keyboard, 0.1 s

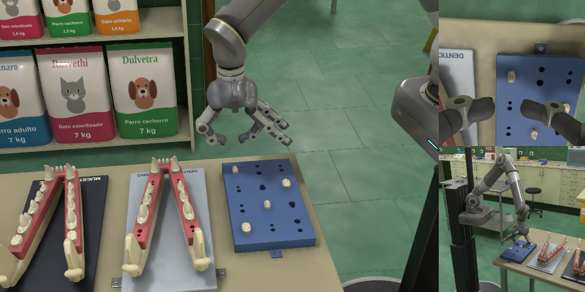R 22 689 967, 4 100 0, 100 -4 9, 28, tips 0 -31 157, 30 125 156, 0 20 160, -30 121 161. Base. Camera 1754, -1 59 81, 100 2 0

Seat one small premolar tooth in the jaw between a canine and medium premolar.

> d1 f7 x5 thumb 0 2 0
